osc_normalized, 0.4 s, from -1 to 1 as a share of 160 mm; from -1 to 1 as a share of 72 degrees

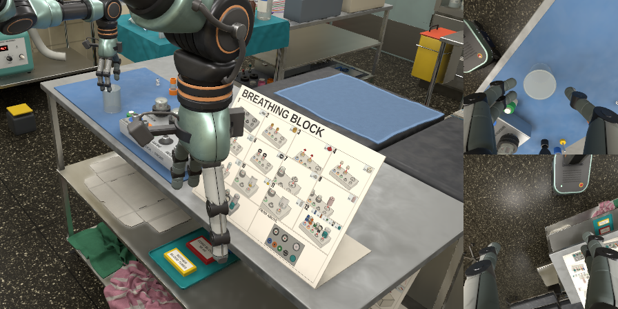R 410 -383 365, 0 0 -100, 0 100 0, 126, tips 0 -75 146, 12 74 147, -12 74 147. L 433 675 106, 0 -1 -100, 50 87 -1, 77, tips 0 48 146, 12 -46 146, -12 -47 147. Base. Camera 259 -850 736, 32 80 -51, 94 -34 6

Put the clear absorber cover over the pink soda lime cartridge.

[0.000, 0.000, 0.000, 0.000, 0.000, 0.000, -1.00, 0.000, 0.000, 0.000, 0.000, 0.000, 0.000, 0.000, 0.000, 0.000, -0.006, 0.001, -0.028, 0.000, 0.000, 0.000, -0.19, 0.000, -0.012, 0.001, 0.000, 0.019, 0.001, 0.000, 0.018, 0.001, 0.000, 0.000, 0.000]
